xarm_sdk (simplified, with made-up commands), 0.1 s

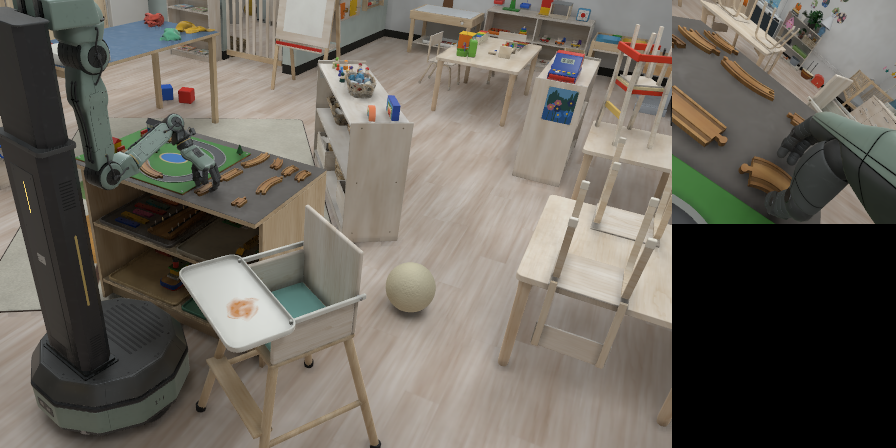R 458 -81 29, 0 0 -100, 19 -98 0, 52, tips 19 20 149, 31 92 150, 8 91 149, -13 49 80. Base. Camera -897 -1673 1095, 70 49 -51, 60 -79 7
arm.set_servo_cartesian([458.2, -81.2, 28.7, 179.8, -0.1, 10.9])
arm.set_gripper_position(386)
arm.move_thumb(19.2, 20.2, 148.9)
arm.move_index(30.7, 92.0, 150.1)
arm.move_middle(7.8, 91.3, 149.4)
arm.move_ring(-13.3, 48.6, 79.8)
base.move(0.0, 0.0, 0.0)

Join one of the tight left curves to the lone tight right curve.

arm.set_servo_cartesian([458.3, -81.0, 19.2, 179.8, -0.2, 10.9])
arm.set_gripper_position(384)
arm.move_thumb(18.9, 20.2, 148.8)
arm.move_index(30.6, 91.4, 149.4)
arm.move_middle(7.8, 91.4, 149.3)
arm.move_ring(-13.3, 48.7, 80.1)
